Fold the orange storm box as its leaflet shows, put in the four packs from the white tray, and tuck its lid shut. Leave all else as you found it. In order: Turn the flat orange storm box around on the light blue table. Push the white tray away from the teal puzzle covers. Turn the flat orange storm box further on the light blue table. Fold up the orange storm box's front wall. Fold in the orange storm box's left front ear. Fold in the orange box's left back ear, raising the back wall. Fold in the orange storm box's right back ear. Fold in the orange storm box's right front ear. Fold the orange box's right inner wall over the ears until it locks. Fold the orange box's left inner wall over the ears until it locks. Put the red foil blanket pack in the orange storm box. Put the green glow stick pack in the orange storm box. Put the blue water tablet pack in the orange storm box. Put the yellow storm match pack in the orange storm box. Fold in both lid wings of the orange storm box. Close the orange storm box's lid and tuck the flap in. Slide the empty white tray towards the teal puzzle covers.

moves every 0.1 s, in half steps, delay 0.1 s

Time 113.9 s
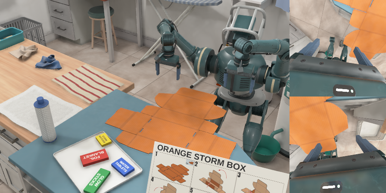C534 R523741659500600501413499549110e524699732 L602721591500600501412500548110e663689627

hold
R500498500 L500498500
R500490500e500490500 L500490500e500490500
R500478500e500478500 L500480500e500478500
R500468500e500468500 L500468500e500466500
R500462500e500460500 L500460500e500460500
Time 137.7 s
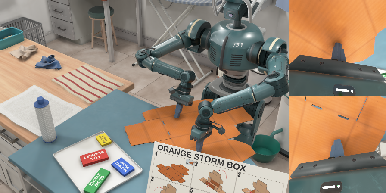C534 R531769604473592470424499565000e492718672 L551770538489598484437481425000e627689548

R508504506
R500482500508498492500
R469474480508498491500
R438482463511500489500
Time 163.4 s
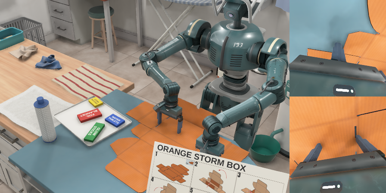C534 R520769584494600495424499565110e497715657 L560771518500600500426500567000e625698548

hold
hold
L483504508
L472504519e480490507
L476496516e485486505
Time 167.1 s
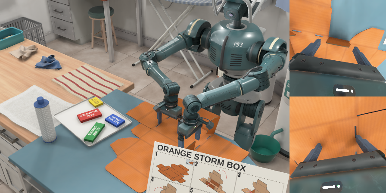C534 R520769584494600495424499565110e497715657 L541756532500600500432500427104e610688556

L495516496
hold
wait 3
L497506497
L496508498
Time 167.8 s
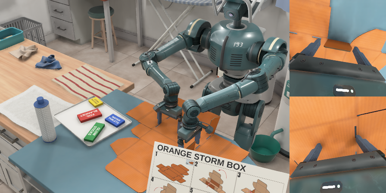C534 R520769584494600495424499565110e497715657 L540760532500600500432500427104e609690556

hold
hold
hold
L505504504500498500500
L513502510
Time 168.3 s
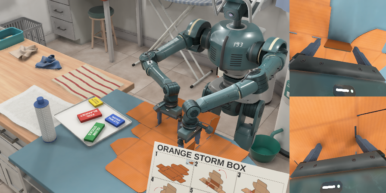C534 R520769584494600495424499565110e497715657 L540761533500600500432500427104e609690556

L515492511500498500500
L512482512503498499500
L514474519503498497500
L520470526506498496505
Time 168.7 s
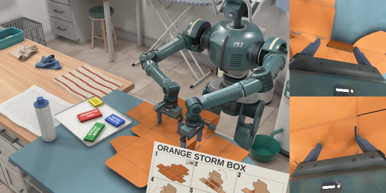C534 R520769584494600495423499564110e497715657 L543758535499600499433499426105e614687554

L531468535508498492500
L540468543510500491500
L547478553514500488500e534472493
L552490557517500486500
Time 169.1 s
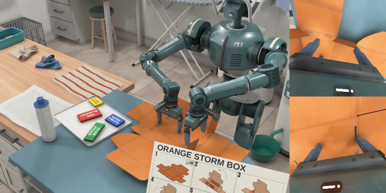C534 R521769584494600495423499563109e497715657 L548749541501600501434501425110e620680552

L553504559515500485500
L552518557514498487500
L546530550514498488500
L536538537514500488500
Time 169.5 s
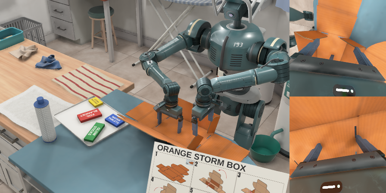C534 R521769584494600494423499563109e497715657 L558744552505600505435507425110e628675550

L519540521508500491500
L502540505504498495491
L490538498
L482536497509500495481
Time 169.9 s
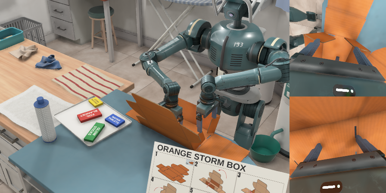C534 R521769584494600494423499563109e497715657 L562746557504600504435506424103e632675549

L476540496506502496500
L473542497503502499472
L475548498497500503500
R493538506507500503460 L477548499493502506500
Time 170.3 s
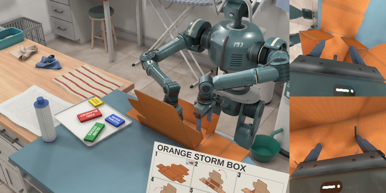C534 R521769584494600494423499563109e497715657 L558747557501600501436502423070e629675550

R489516511507500503460 L486544496497502503500
R480492517506500502460 L496544494
R458474532499496506460
R448464536489490511460
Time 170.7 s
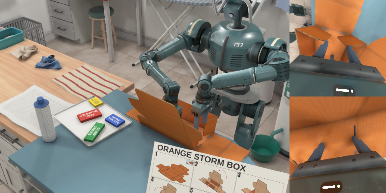C534 R520769586494600496423498564085e496715658 L555748558495600494436492423059e629674551

R435472546482488512460
R423482554477486512460
R416486560477486514460
R418488559477486514460
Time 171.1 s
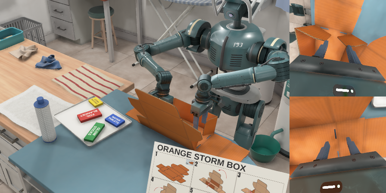C534 R507762597487598482418499557049e488711677 L554748558495600494436492424059e628674551

R421486549477484514460
R424488531477484514500
R428488495475484513500
R436490462475486513500
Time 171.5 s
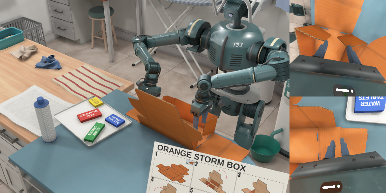C534 R491758608480591463412500548013e486708701 L554748558495600494436492424059e629674551

R450492444477488512500
R465496444483490508500
R483500462491494505500
hold
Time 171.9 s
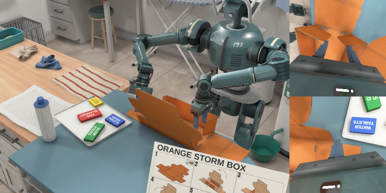C534 R481756600477582447408500539000e486709703 L554748558495600494436492424059e629674551

R496504494
hold
R502506496503502499540
R529508497511508494540
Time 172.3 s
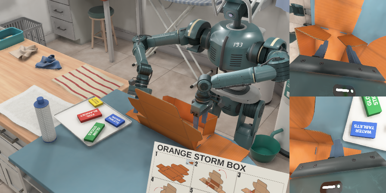C534 R480755598477581446408499538000e486710702 L554748558495600494436492424059e629674551

R561510500520512489540
R583510498526516485540
R587512494529518484540
R585516480529520482540
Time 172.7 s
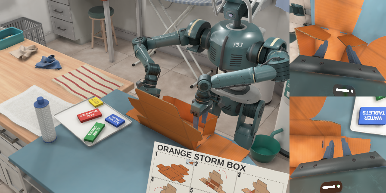C534 R494756599479589460412501547029e486710695 L554748558495600494436492424059e629674551

R578520466529520482540
R574524453531518483540
R571528445530518485540
R564532447528518486540
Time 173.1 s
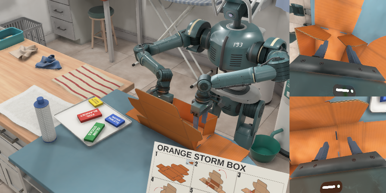C534 R510760593486597482419499559065e489711674 L554748558495600494436492424059e629674551

R555536452523516486540
R536546467515510489500
R517552481 L506540492510498491500
R504552491 L505532493517496486500
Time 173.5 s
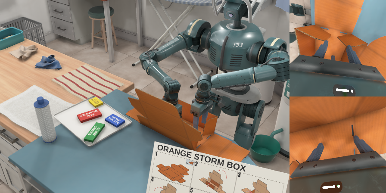C534 R520767585493600497425496566101e497714656 L554748558495600494436492424059e628674551

R499544493 L507522494525494478500e472518503
R500546496 L511516500531498474500
L516512503531504474509
L519510506526510480500
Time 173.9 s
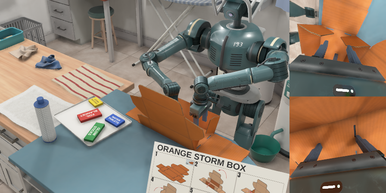C534 R521769585494600495425499566108e498716657 L556747559507599508437510423060e625675551

L521512507516514487518
L523516508509514493500
L521518507503514497517
L521520507501512498500
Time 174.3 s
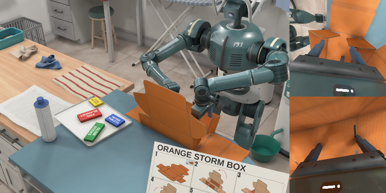C534 R521769585495600496425499566108e498716657 L561747562514598514431520430085e625677551

R500544496 L517522505500510500517
L513520501499506502500
L504520495499504502500
hold
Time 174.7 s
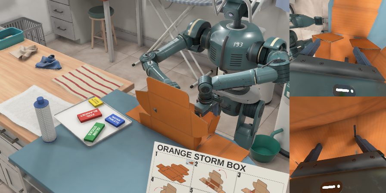C534 R521769585495600496425499566108e498716656 L564748564512599510427516434106e629676550

hold
L499516491503500497500
hold
hold
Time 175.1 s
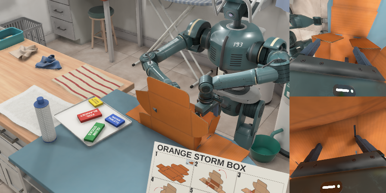C534 R521769585495600496425499566108e498716656 L564748564511599509426514434106e630676550

L502514486506504496500
L505514483507508494500
L504520484503508499500
L500524489499504502496
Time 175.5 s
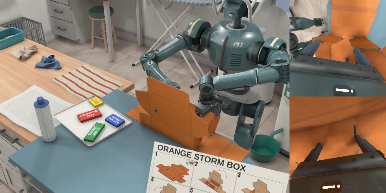C534 R521769585495600496425499566108e498716656 L565748563512599510424515437105e631676549

L494526489499502502500
L490526487502502496487
L488530486504502495500
L487532490504500495486
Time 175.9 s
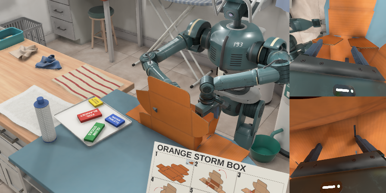C534 R521769585495600496425499566108e498716656 L565748563511599508422513439091e631676549

L486532487
L488534488501498498484
L488536488499498502500
L489536491499498502486
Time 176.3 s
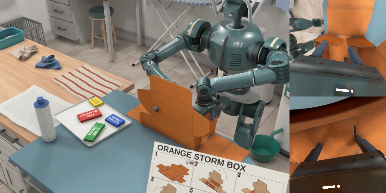C534 R521769585495600496425499566108e498716656 L562749562512599509423515438065e628677550

L491540490498500504500
L492540492498502504488
L497540492497502503500
hold
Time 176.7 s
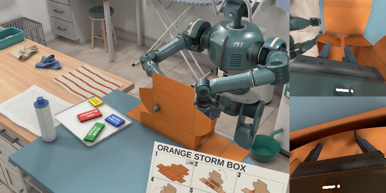C534 R521769585495600496425499566108e498716656 L560750561510599508422512438043e627678550

L499538493
hold
hold
R493516501505500504460
R483492508502498505460
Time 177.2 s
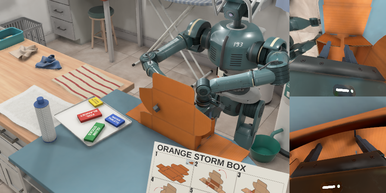C534 R521769585495600495425499566108e498716656 L560750561509599507422512438043e627678550

R461474525496496509460 L499538493
R445464537487490510460
R431472549482486512460
R420482555477484514460
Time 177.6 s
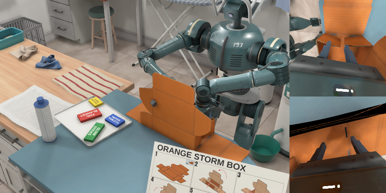C534 R515765590491599491423498564075e493713664 L560750561510599508422513438043e627678550

R416486560475482513460
R416486560477482514460
R417486547477482514460
R422486530475482513461
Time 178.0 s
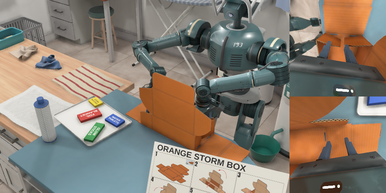C534 R498760603483595473416501554039e486710689 L560750561510599508422513438043e627678550

R428488495474482515500
R436488462474482515500
R451492442480484511500
R467496445485490509500
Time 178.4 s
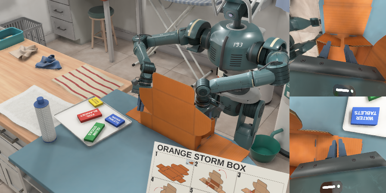C534 R484757603479585453409501542003e486709703 L560750561510599508422513438043e627678550

R483500462491494505500
hold
hold
hold
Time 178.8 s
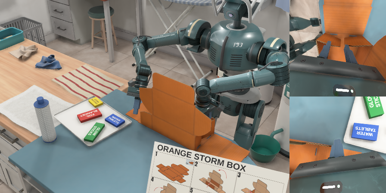C534 R480755596478581445407500536000e486710700 L560750561510599508422513438043e627678550

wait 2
R496506494
hold
R496506494
hold
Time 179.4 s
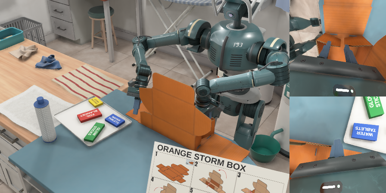C534 R479756596478581445407500537000e486710700 L560750561510599508422513438043e627678550

hold
R510504487
R523502482
R530502495
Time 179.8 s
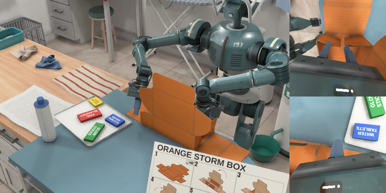C534 R481756595478581445407500537000e486711700 L560750561510599508422513438043e627678550

R531502515501502498500
R537504525501506498500
R545504521501512498500
R552504516501522498500
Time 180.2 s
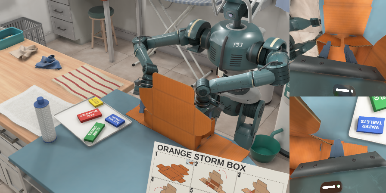C534 R488756599476581446408500540000e487711701 L560750561510599508422513439043e627678550

R560504508503528497500
R565504495506532496500
R565504480508532492500
R564504462506526485500
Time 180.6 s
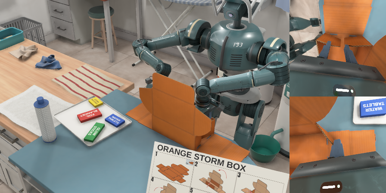C534 R501756601467583454418499558000e487713695 L560750561510599508422513438043e627678550

R559504449507518479500
R549504436503508473500
R535502428500502470500
R514502421497498471500
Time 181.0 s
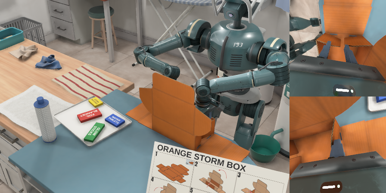C534 R513756590476589460426510566000e489716678 L560750561510599508422513438043e627678550

R500500424497496472500
R504488469503498482500
R517470522513498490500
R528456562519498495500
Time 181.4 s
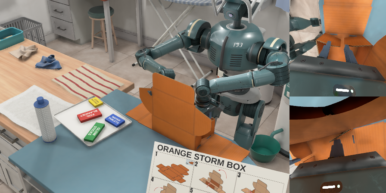C534 R515753581491592461427521566000e492716670 L560750561510599508422513438043e627678550

R528456582526496496500
R520470596528496495500
R509486606528498495500
R502498612528498495500
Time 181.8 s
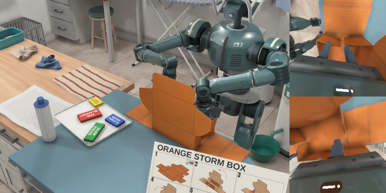C534 R521745599495597477426512567000e489711674 L560750561510599508422513438043e627678550

R498504612531498494500
R497512599528496495500
R497524579524498495500
R499544549
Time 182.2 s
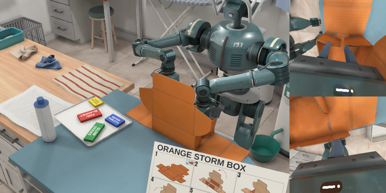C534 R521746621499600496425502567000e486709686 L560750561510599508422513438043e627678550

R492558518
R469542480
R447518451
R453504428
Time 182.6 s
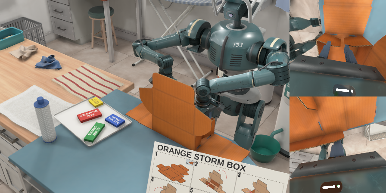C534 R517754623500600500426500567000e487712691 L560750561510599508422513439043e627678550

R471504416
R498502412
R523502416
R550502428500498500500
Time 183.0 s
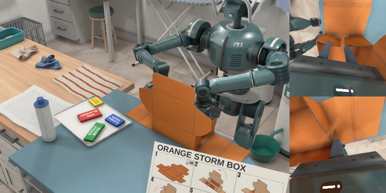C534 R513754607500600500426500567000e488712678 L560750561510599508422513438043e627678550

R577504441 L498538495498500504500
R593504466
R593504485
R564506497
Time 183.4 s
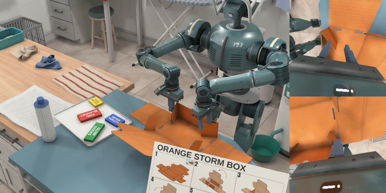C534 R527754599498600500426499567000e493713665 L561750560511599508422513439043e627678550

hold
hold
hold
R508506486495506491500 L495530502
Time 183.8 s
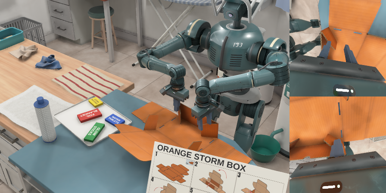C534 R531754599499600500426499567000e494713662 L561750560511599507422513439043e627678550

R503506477488510486500 L495526502
R498506473486514483500 L495524502
R494506478485514485500
R505506487482510481500
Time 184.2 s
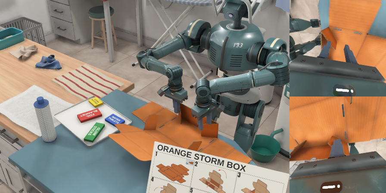C534 R531755595507600493431510572000e494715664 L561750560511599507422513439043e627678550

R524504495478504480500
R533504505485500485500
R537500509494498493540
R517480512498502504540
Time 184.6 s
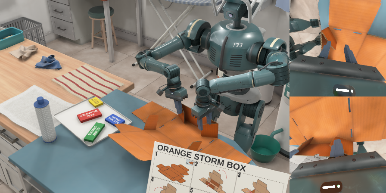C534 R536755595517597481435526571000e492719670 L561750560511599507422513439043e627678550

R502458512498502510540
R496452509498502514540
R501460507502502516540
R509476504507502520540
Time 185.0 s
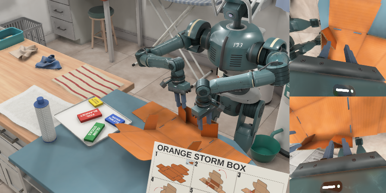C534 R537747598509597479434521572031e492715669 L561750560510599507422512439043e627678550

R517490501512502523540
R522500500514500523532e519462445
R522504500512500523500e519456450
R513504499507500514500e514468467
